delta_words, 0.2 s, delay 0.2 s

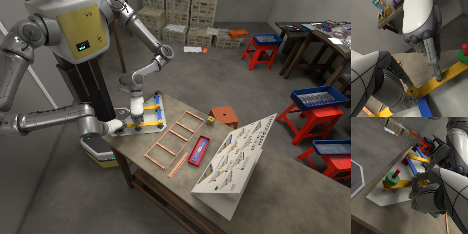R -280 774 547, 2 100 5, 58 -5 81, 0, tips 27 86 101, 31 119 131, 6 44 70, -11 41 63. L -190 754 620, 0 100 0, -15 0 99, 10, tips 15 -31 134, 17 -66 135, 7 -48 67, -11 -46 61. Base. Camera 822, 2 75 66, 100 -3 0

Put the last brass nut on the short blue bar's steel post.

R left 1 down 9 near 2 tipnear 2 tipleft 1 open 1t500500500i497485504m501500499r500500501 L right 1 down 3 near 1 open 3t500503500i500498500m500500500r500501501 B500500500
